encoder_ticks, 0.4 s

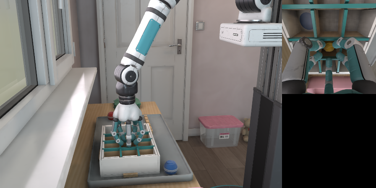R joints -28 74 75 0 30 -106, 582 276 821, 0 0 -100, -68 73 0, 40, tips 0 -28 146, 26 -9 146, 16 22 147, -16 22 146, -25 -8 147. Torso joints 877. Base. Camera 512 1178 1256, 2 -96 -27, -100 -2 -1
1732,2891,2907,2053,2393,845,40,0,-28,146,26,-9,146,16,22,147,-16,22,146,-25,-8,147,877,0,0,2048

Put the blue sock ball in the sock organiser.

1697,2831,2990,2052,2370,880,40,0,-29,146,27,-9,146,17,22,147,-16,22,147,-27,-8,147,877,0,0,2048
